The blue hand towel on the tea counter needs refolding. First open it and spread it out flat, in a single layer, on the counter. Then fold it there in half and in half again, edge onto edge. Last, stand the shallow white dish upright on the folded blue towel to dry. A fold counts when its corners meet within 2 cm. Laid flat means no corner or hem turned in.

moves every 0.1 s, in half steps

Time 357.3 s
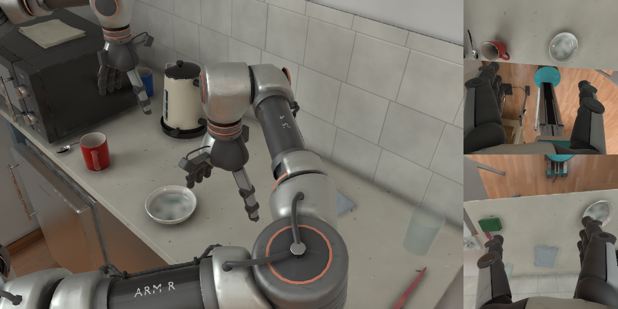C538 R498642401500600500428500569126t500425645i523574647m500574647r477574647e520598322 L439632476500600500572500431126t500576645i523426647m500426647r477426647e359589494

hold
Li500498499r500498499
Li500490495r500490495
Li500486493r500486493
Li500480489r500480489
Li500484491r500484491
Li500487491r500487491
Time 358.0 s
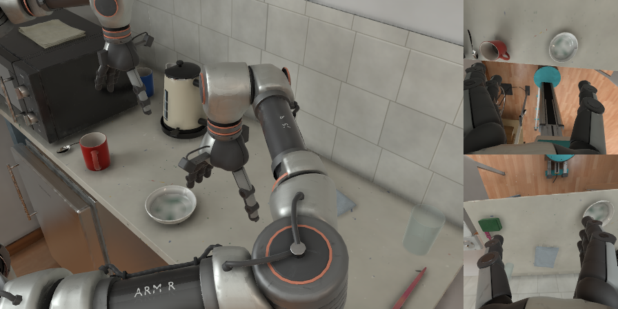C538 R498642401500600500428500569126t500425645i523574647m500574647r477574647e520598322 L439632476500600500572500431126t500576645i523407637m500426647r477407637e359589494

Li500491492r500491492
hold
Li500496496r500496496
Ri500503499r500503499 Lr500494494
Ri500511495r500511495
Ri500517491r500517491
Ri500520489r500520489 Lr500496496
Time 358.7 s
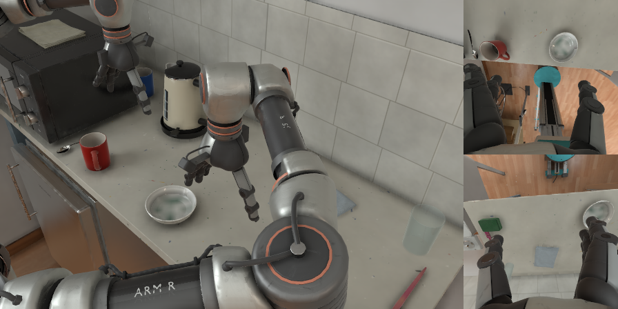C538 R498642401500600500428500569126t500425645i523579645m500574647r477579645e520598322 L439632476500600500572500431126t500576645i523402634m500426647r477401632e359589494

Li500496496
Ri500513491r500513491 Lr500496496
Ri500507494r500507494 Lr500496496
Lr500496496
Ri500504496r500504496
Li500496497 B503500500
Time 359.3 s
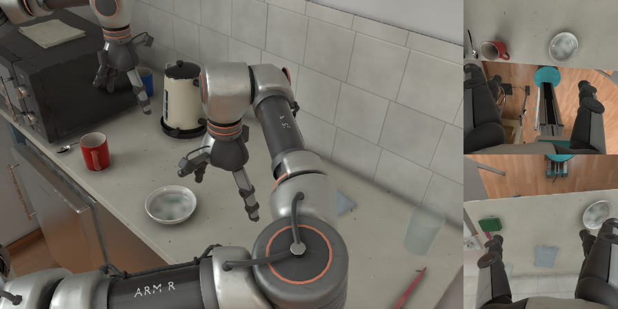C538 R498642401500600500428500569126t500424645i523599632m500574647r477599632e520598322 L439632476500600500572500431126t500576645i523403634m500426647r477402633e359589494

B510500500
Lr500496496 B519500500
Li500496496 B529500500
B539500500
Li500496497 B547500500
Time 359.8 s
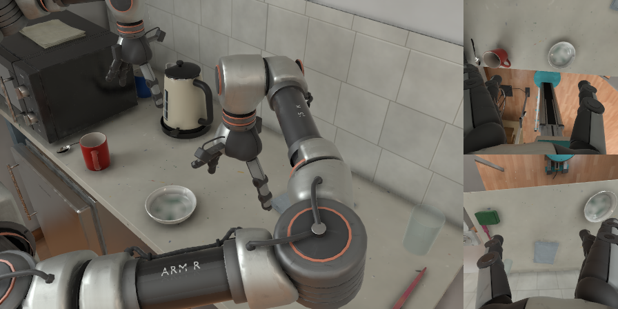C538 R507642410500600500428500569126t500424645i523599633m500574647r477599633e529598331 L447632484500600500572500431126t500576645i523401632m500426647r477402633e368588503

Lr500496496 B553499501
B548499501
hold
Lr500494494
hold
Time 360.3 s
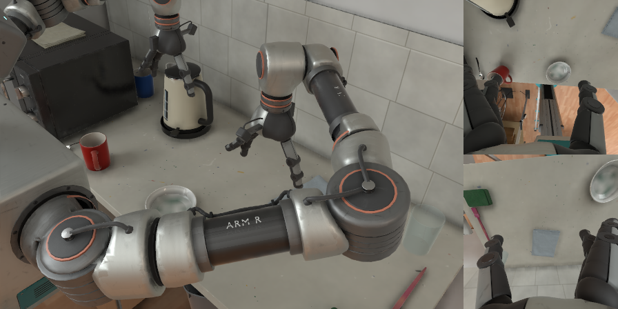C538 R522644425499600499428500569126t500424645i523599633m500574647r477599633e542598345 L462634500499600499572500431126t500576645i523397629m500426647r477402633e380589516

hold
Lr500496496
B499500501
hold
hold
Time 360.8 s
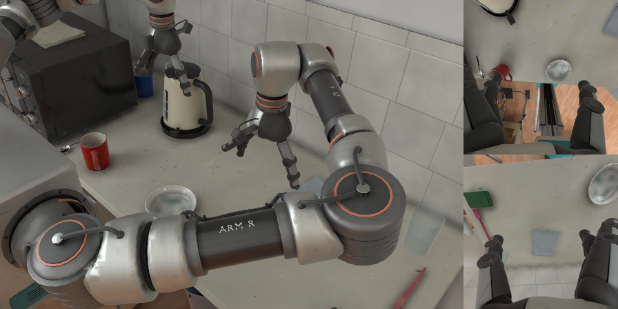C538 R520643424500600500428500569126t500424645i523599633m500574647r477599633e541598344 L461633499500600500572500431126t500576645i523397629m500426647r477402633e380589515

hold
Lr500496496
hold
hold
hold
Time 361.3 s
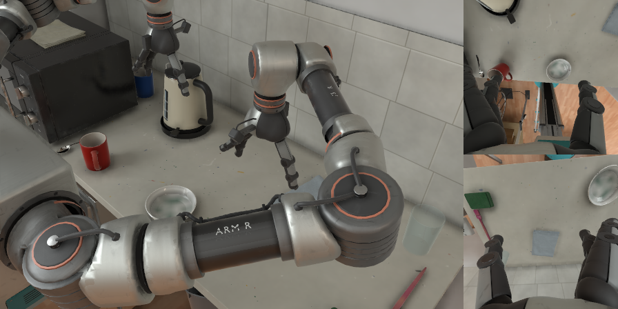C538 R519643423500600500428500569126t500424645i523599633m500574647r477599633e541598344 L460632498500600500572500431126t500576645i523397629m500426647r477402633e379589515

Lr500496496 B500500495
B500500480
B500500462
B500500449
Lr500494494 B500500443
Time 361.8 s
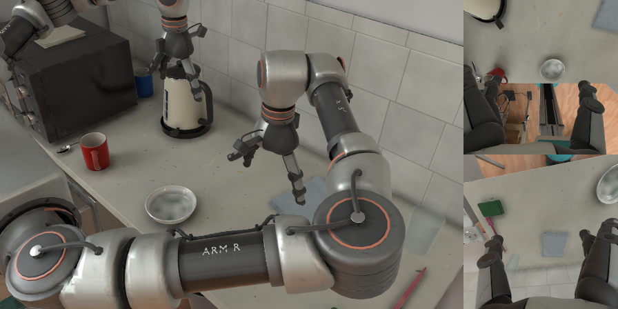C538 R522642413500600500434500575126t500424645i523599633m500574647r477599633e538598329 L469632492500600500567500425126t500576645i523397629m500426647r477402633e394589516

B500501445
B500500454
Lr500496496 B500499470
hold
hold
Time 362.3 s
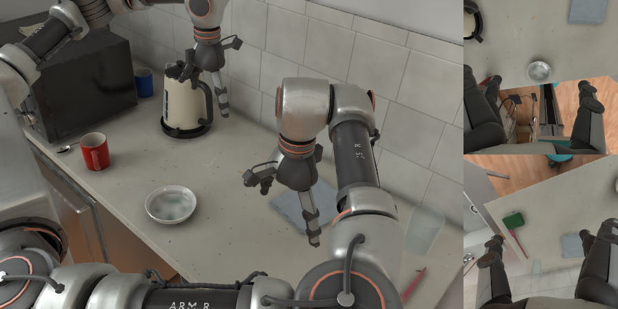C538 R528642390500600501447500585126t500424645i523599633m500574647r477599633e530598308 L488632476500600500553500415126t500576645i523397629m500426647r477401633e415588514

hold
hold
Lr500496496
hold
hold
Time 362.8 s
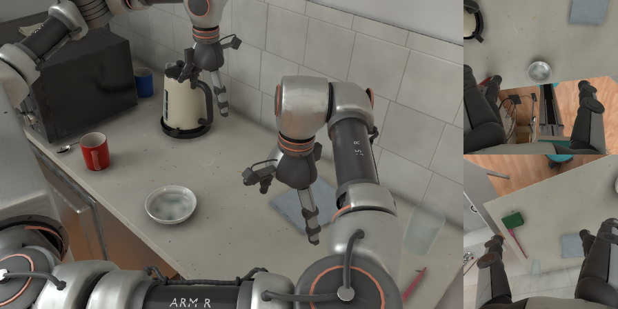C538 R528642390500600500447500585126t500424645i523599633m500574647r477599633e530598309 L488632477500600500554500416126t500576645i523397629m500426647r477402633e414589514

hold
Lm500501500
R500502506500494500500t500506500m500494500 L499500502500496500500t500494500m500506500
R501506511500486500500t500512500m500489500 L499498502500492500500t500488500m500512500
R503510521500474500500m500489500 L498498506500486500500m500512500
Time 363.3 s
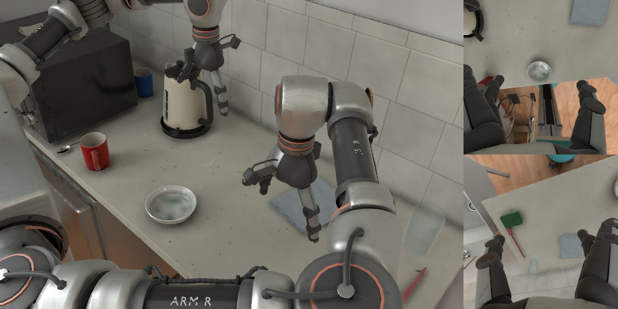C538 R528643392500600500442500582121t500430646i523599633m500568647r477599633e530599310 L487632477500600500556500417121t500570646i523397629m500432647r477402633e414588514

R504512529500462500500t500510499m500489499 L497498510500480500500t500490499m500511499
R505514538500454500500t500508499m500489499 L495498512500476500500t500492500m500511500
R505518544500448500500t500507500m500489500 L494498513500472500500t500493500m500511500
R507518545500446500500t500506500m500488500 L494496513500470500500t500494500m500512500
R507518545500446500500t500506500m500487500 L495496512500472500500t500494500m500512500
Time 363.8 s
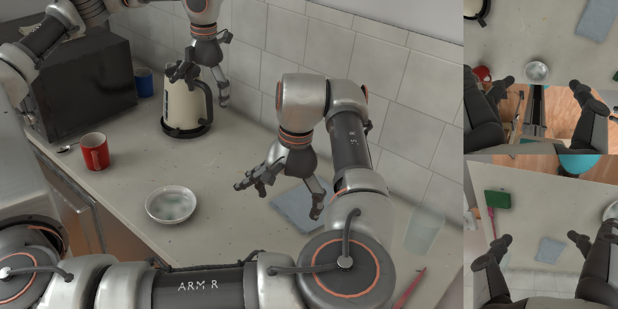C538 R529647402499600499412500548092t500442645i523599633m500551647r477599633e532601321 L486631480500600500574500433091t500558646i523397629m500449647r477402633e412588515

R507520545501446498500t500507500m500488500 L495498512500472500500t500493499m500512500
R505522544501446498500t500508500m500488500 L494500513500470500500t500492499m500512500
R505524544500446500500t500509500m500488500 L494502513500470500500t500491500m500512500
R505526544500444500500t500509500m500488500 L495506512500472500500t500491500m500512500
R505528544501444498500t500509500m500488500 L495508512500472500500t500490500m500512500
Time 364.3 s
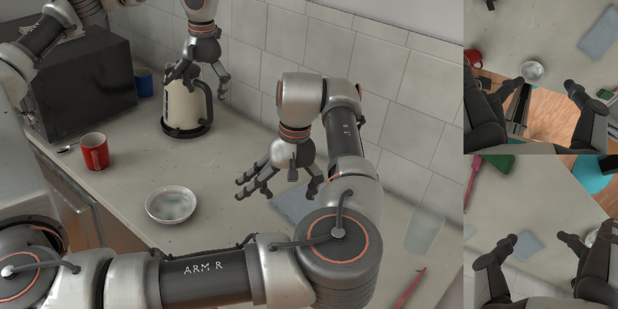C538 R531654415500600499400499497064t500451645i523599633m500534647r477599633e533605333 L485632484500600500590500457064t500548645i523397629m500466647r477402633e409588516

R507528545501446498500t500509500m500488500 L494508513500470500500t500491500m500512500
R507528545500446500500t500509500m500489500 L494506513500470500500t500491500m500512500
R504530545500446500500t500511500m500495500 L495508512500472500500t500489500m500505500
R505532544503446500500t500511500m500495500 L495510512500472500500t500488500m500505500
R505534544503446500500t500512500 L494512513500470500500t500488500e489496504
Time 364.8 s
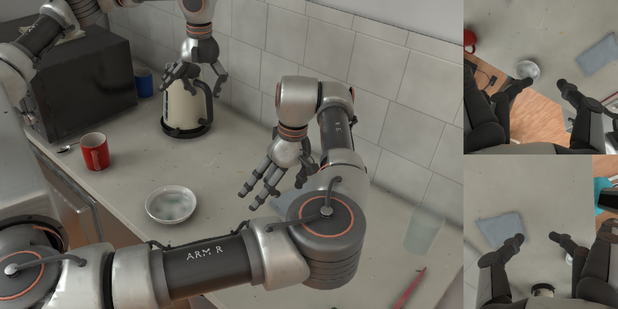C538 R532662427500600500415499447039t500464645i523599633m500521647r477599633e532609345 L483634487500600500599500484038t500535645i523397629m500479647r477402633e407589518

R505534544500444500500t500513500m500498500 L494514510500470500500t500488500
R505536544500444500500 L494516510500472500500t500494500i500501501
R507540545501446498500t500508497i500503498m500487495r500503498 L494518513500472500500t500492497i500503503m500514495r500497497
R507540545501446498500t500503499i500504496m500499500r500504496 L494518513500470500500t500498500i500501500m500501500r500496496
R505540544501446498500t500505499m500496499 L494518513500470500500t500498499m500502499
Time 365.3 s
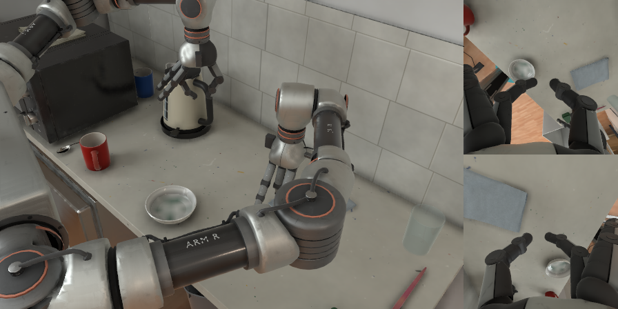C538 R534671439500600499450499414020t500477644i523600632m500514645r477600632e528615357 L482638490500600500600500510020t500524644i523398630m500487645r477402634e404589519

R505540544501446498500t500512497i500499500m500488496r500499500 L494518513500472500500t500489497i500502501m500511495r500497497
R505542544501444498500t500500501i500502499m500503501r500502499 L495520512500472500500t500499500i500498498m500496501r500495495
R505544544500444500500t500499501m500506502 L495524512500470500500t500499500m500499500
R507546545500446500500t500496502 L494526513500470500500t500501502m500490504
R505548546503446500500 L494526513500472500500i500497498m500494502
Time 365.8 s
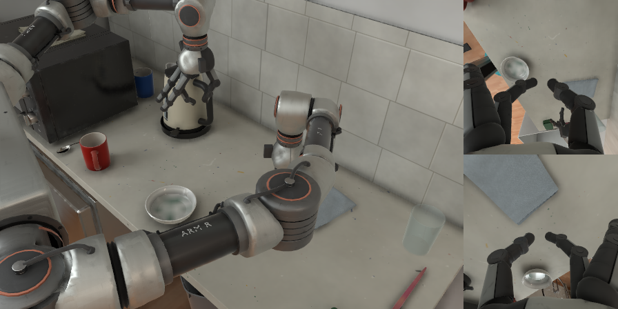C538 R536685452499600499506499400019t500480645i523603629m500516646r477603629e522622371 L480645494500600500591500541017t500521644i523401633m500486645r477402633e401592521

R504548545503446500500 L494528513500472500500
R505550541501446498500 L494528510500472500500i500496496
R506544539501452498500m500501500 L494524510500474500500i500497497
R504536532501460498500 L497520510500478500500
R503524524501470498500 L496514507500484500500
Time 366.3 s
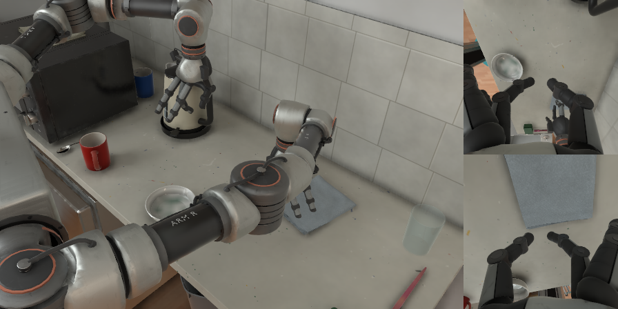C538 R537697463499600500551500414022t500479645i523603629m500519647r477603629e512628385 L478652498500600500578500562020t500520645i523398629m500482647r477402633e399595523

R503516515501480498500 L497508503500490500500
R500508506
hold
hold
R502500501500500500500
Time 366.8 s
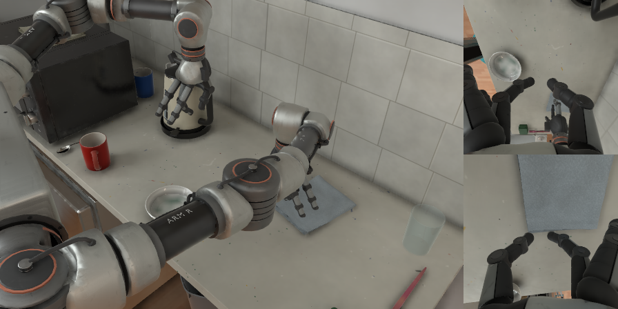C538 R537699465500600500559500419022t500479645i523603629m500519647r477603629e509630388 L478653498500600500575500566020t500520645i523397629m500482647r477402633e399596523

hold
hold
R499508502
R497516500
R496528502
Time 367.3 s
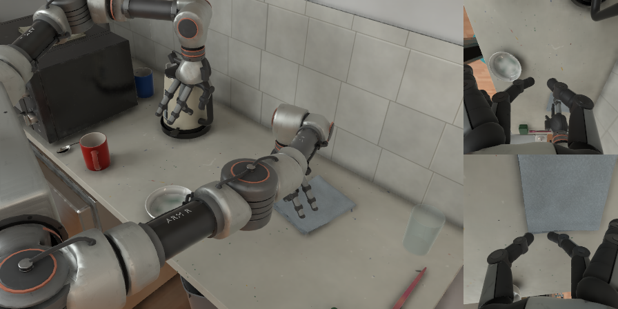C538 R537701465500600500559500419022t500479645i523603629m500519647r477603629e509631388 L478653498500600500576500566020t500520645i523397629m500482647r477402633e399596523

R496536502
R496538502
R499532502
R499522502
R499512502
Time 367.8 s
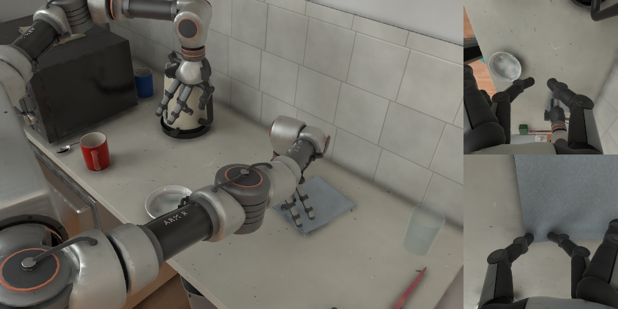C538 R536709466500600500559500419022t500479645i523603629m500519646r477603629e505635391 L478653498500600500576500566020t500520645i523397629m500482647r477402633e399595523

hold
R500508500
hold
L502502501
hold
R500506500
Rt500502500m500498501
Rt500505500m500496500
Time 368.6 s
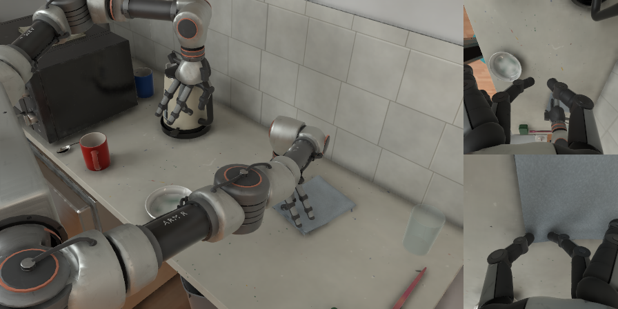C538 R536710466500600500559500419021t500480645i523603629m500519646r477603629e505635391 L478653498500600500576500566020t500520645i523397629m500482647r477402633e399596523

hold
R500506500m500496500
Rt500505500m500496500
hold
Rt500505500m500496500
Rt500505500m500496500
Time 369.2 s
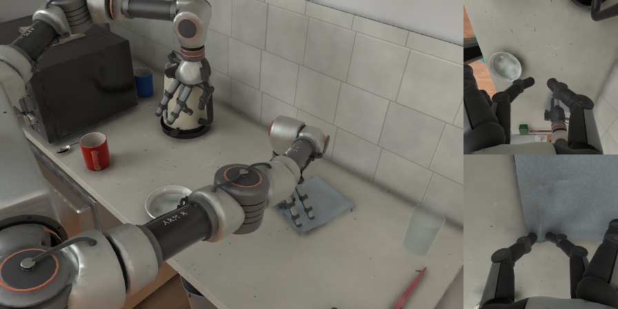C538 R536709466500600500559500419012t500485645i523603629m500515646r477603629e505635391 L478653498500600500576500566020t500520645i523397629m500482647r477402633e399596523

Rt500505500m500495500
Rt500505500
Rt500506500m500499500
Rt500507497i500499501m500491496r500499501
Rt500519490i500495504m500472485r500495504
Rt500529481i500494505m500457471r500494505
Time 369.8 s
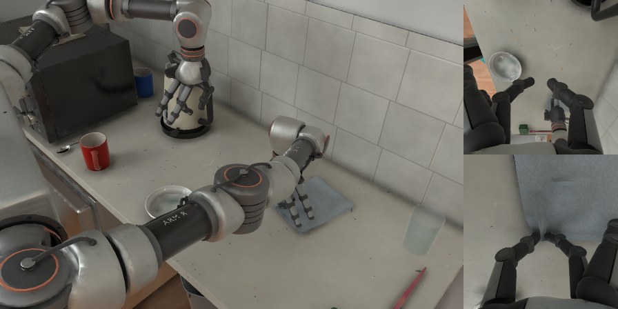C538 R536710466500600500559500419000t500492644i523600631m500510645r477600631e505635391 L478653498500600500576500566020t500520645i523397629m500482647r477402633e399596523

Rt500531479i500494505m500454466r500494505
Ri500494505m500457469r500494505
Rt500528481i500494505r500494505
Ri500493505r500493505
Ri500493505r500493505
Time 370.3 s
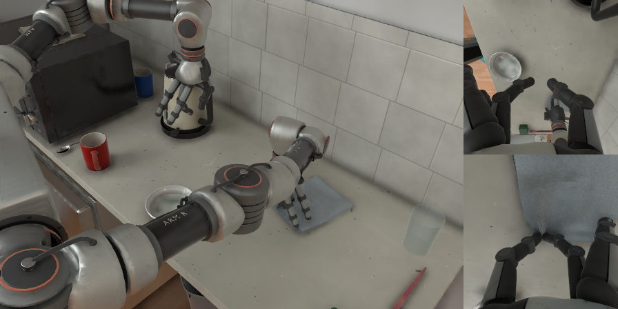C538 R536710466500600500559500419000t500493643i523592638m500510645r477592638e505635391 L478653498500600500576500566020t500520645i523397629m500482647r477402633e399596523

hold
Ri500495503r500495503
Ri500497502r500497502
R501502498
R503496500i500498501r500498501
R506488500i500499500r500499500
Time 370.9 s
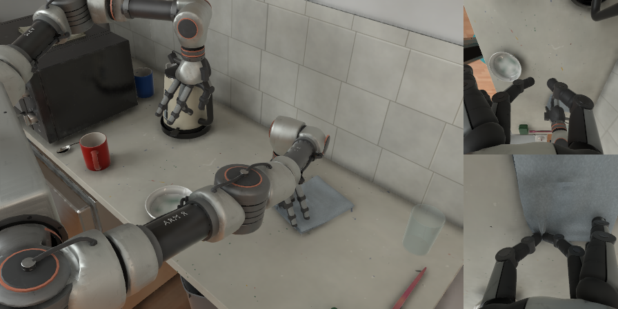C538 R536709466500600500559500419000t500493644i523586642m500510645r477586642e505635391 L478653498500600500576500566020t500520645i523397629m500482647r477402633e399596523

R507478501
R507472501i500499500r500499501
R506474500i500497502r500497502
R506480500i500496502r500497502
Ri500496502r500501499
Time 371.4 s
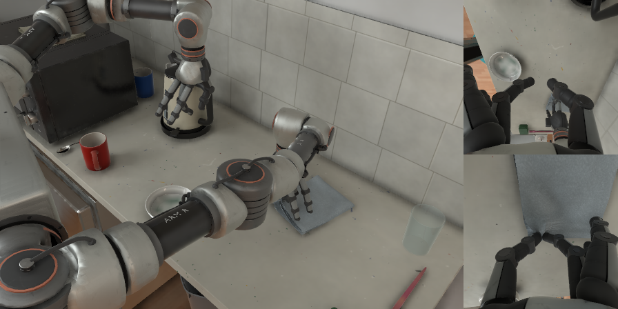C538 R538703466500600500559500419000t500493644i523583643m500510645r477583644e507632390 L478653498500600500576500566020t500520645i523397629m500482647r477402633e399596523

R500498500i500498501r500502499
Ri500498501r500501499
hold
Ri500499500r500500499
R498506499i500499500r500499500
R496512499i500499500r500497501
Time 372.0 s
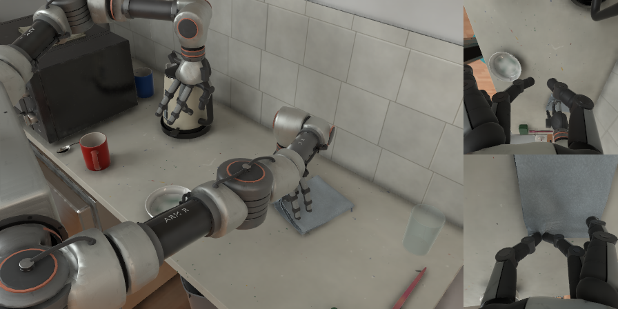C538 R538703466500600500559500419000t500493644i523579645m500510645r477584642e507632390 L478653498500600500576500566020t500520645i523397629m500482647r477402633e399596523

R494518500i500498500r500495502
R493522502r500495502
R492522501r500496502
R493520499
R497516500
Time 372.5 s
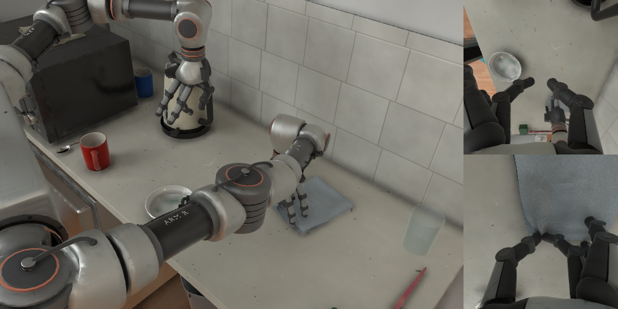C538 R536709466500600500559500419000t500493644i523577645m500510645r477578645e506635390 L478653498500600500576500566020t500520645i523397629m500482647r477402633e399596523

R500508500i500501500m500458469
Rt500517489i500507497m500469481r500506497
R499502502t500496498i500518490m500495496r500516491
Rt500480501i500518489m500515501r500519489
R499502502t500477502i500518488m500520502r500517489
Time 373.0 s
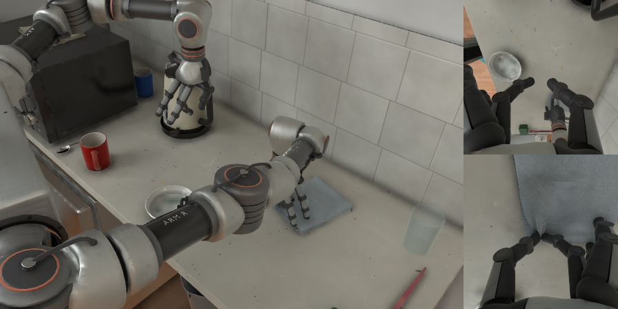C538 R536710466500600500559500419003t500489643i523591638m500510643r477590639e505635391 L478653498500600500576500566020t500520645i523397629m500482647r477402633e399596523

R499502502t500476502i500512491m500524503r500512491
R499500502t500487501i500506495m500519502
R499502502t500496500i500503497m500515501r500504496
Rm500511501r500502498
R500504500t500502500
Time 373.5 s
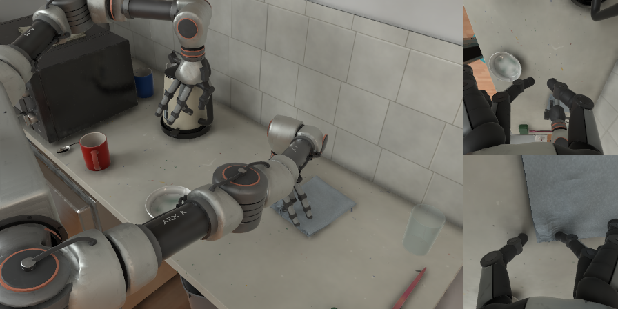C538 R535710467500600500559500419046t500469645i523602629m500533646r477600631e505635391 L478653498500600500576500566020t500520645i523397629m500482647r477402633e399596523

Rm500504502r500503497
R500502500m500502502
R500502500m500501502
R500504500m500499501
R500504500m500498501
R500500500m500497501
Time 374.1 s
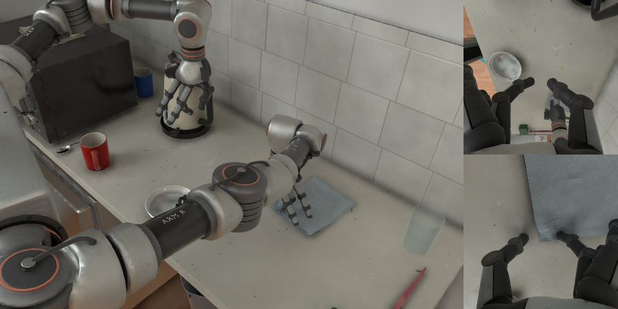C538 R535709467500600500559500419046t500470645i523602629m500534647r477600631e504635392 L478653498500600500576500566020t500520645i523397629m500482647r477402633e399596523

R500494500m500496501
R501482498m500495500
R501472496t500503500m500496499r500502498
R502466494t500505500m500492499 L500500500
R502466494m500493499
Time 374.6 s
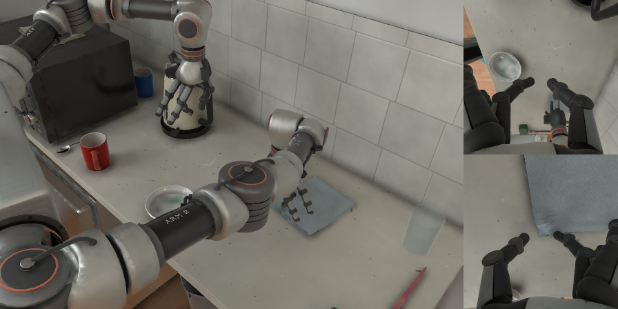C538 R535704466500600500559500419039t500472645i523602629m500528647r477600632e508632389 L478653498500600500576500566020t500520645i523397629m500482647r477402633e399596523

R502472494t500505500
R501482496t500505500m500494500r500503497
Rt500501500m500498500
Rt500509497i500499501m500486495r500502498
Rt500502500i500501500m500498500r500503497
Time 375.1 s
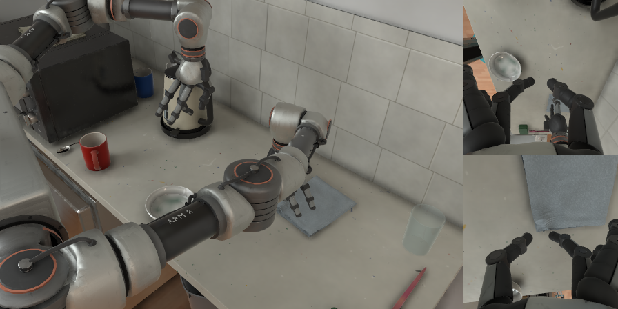C538 R535700465500600500559500419024t500478645i523602629m500520646r477599632e510630387 L478653498500600500576500566020t500520645i523397629m500482647r477402633e399596523

Rt500507498i500499501m500489496r500503498
Rt500499501i500501500m500504502r500504496
R503506497500498500500
R505516494500496500500
R508526494500496500500
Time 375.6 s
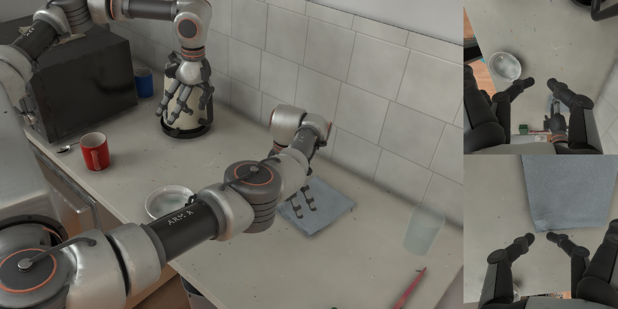C538 R536701465500600500560500420020t500480644i523603629m500518646r477602630e510631387 L478653498500600500576500566020t500520645i523397629m500482647r477402633e399596523

R509532492500496500500
R506534492500494500500
R506530492
R503520497
R501512498
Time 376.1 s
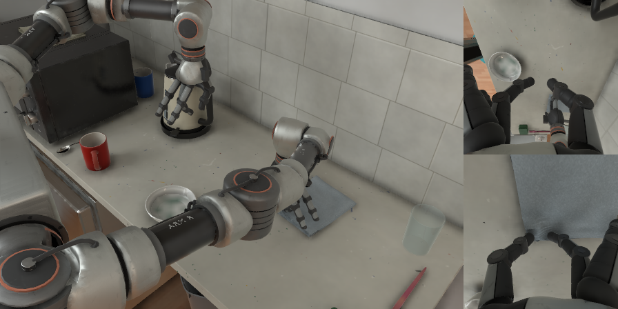C538 R538709463500600500563500422021t500480645i523603629m500519646r477602629e509635387 L478653498500600500576500566020t500520645i523397629m500482647r477402633e399596523

hold
hold
Rt500502500m500498500
Rt500504500m500496500
hold
Rt500504500m500496500
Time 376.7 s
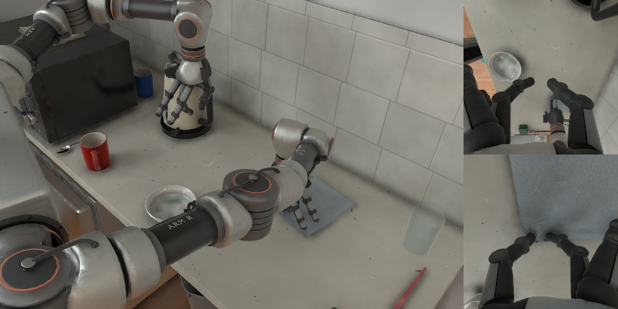C538 R538709463500600500563500422015t500483645i523603629m500516646r477602629e509635387 L478653498500600500576500566020t500520645i523397629m500482647r477402633e399596523

Rt500504500m500496500
Rt500504500m500496500
Rt500504500m500496500
Rt500504500m500496500
Rt500504500m500495500
Rt500504500m500495500
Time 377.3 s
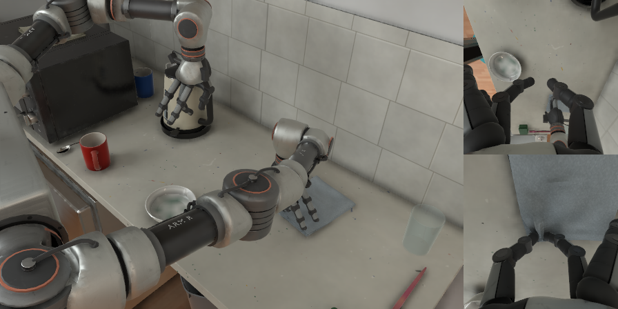C538 R538709463500600500563500422007t500487645i523603629m500512647r477602629e509635387 L478653498500600500576500566020t500520645i523397629m500482647r477402633e399596523

Rt500505500m500494500
Rt500505500m500494500
Rt500505500m500493499
Rt500506500m500498499
Rt500506499
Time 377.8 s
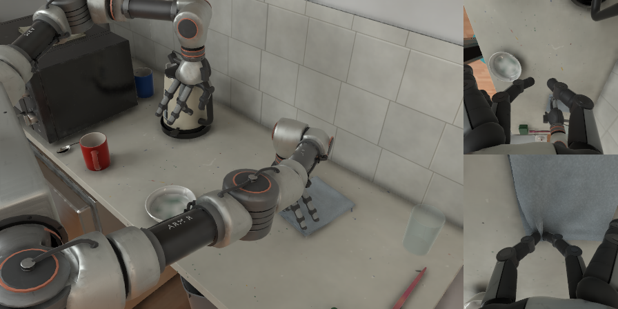C538 R538709463500600500563500422001t500491646i523603629m500511648r477602629e509635387 L478653498500600500576500566020t500520645i523397629m500482647r477402633e399596523

Rt500508496i500498501m500486494r500499501
Rt500519489i500495504m500467481r500497503
Rt500529480i500494505m500453465r500494505
Rt500532477i500494505m500451460r500494505
Ri500494505m500451461r500494505
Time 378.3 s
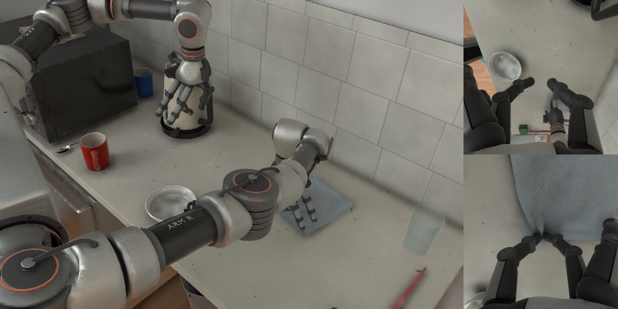C538 R538709463500600500563500422000t500493645i523597634m500510647r477597633e509635387 L478653498500600500576500566020t500520645i523397629m500482647r477402633e399596523

Rt500531478i500494505r500494505
Ri500493505r500493505
Ri500493504r500493504
Ri500493504r500493504
Ri500493504r500493504
